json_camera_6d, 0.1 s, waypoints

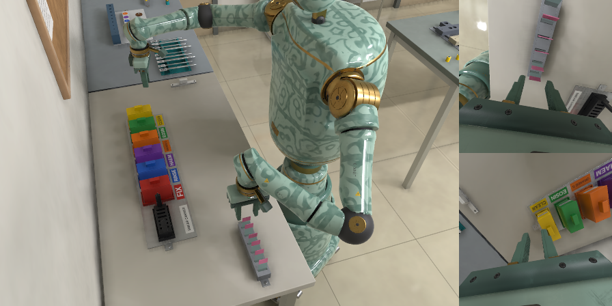R -317 -271 1476, 0 70 71, 4 71 -70, 24. L 51 177 1140, 0 70 72, -96 20 -20, 42. Base. Camera 1039, 0 -70 -71
{"right": {"position": [-0.317, -0.271, 1.476], "rotation": [0.999, -0.026, 0.025, 0.036, 0.710, -0.703], "gripper": 0.024}, "left": {"position": [0.051, 0.177, 1.140], "rotation": [0.283, 0.688, -0.669, -0.959, 0.203, -0.198], "gripper": 0.042}, "base": [0.000, 0.000, 0.000]}

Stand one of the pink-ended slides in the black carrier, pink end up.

{"right": {"position": [-0.317, -0.271, 1.476], "rotation": [1.000, -0.016, 0.024, 0.028, 0.712, -0.702], "gripper": 0.024}, "left": {"position": [0.052, 0.181, 1.145], "rotation": [0.298, 0.682, -0.668, -0.954, 0.211, -0.210], "gripper": 0.042}, "base": [0.000, 0.000, 0.000]}
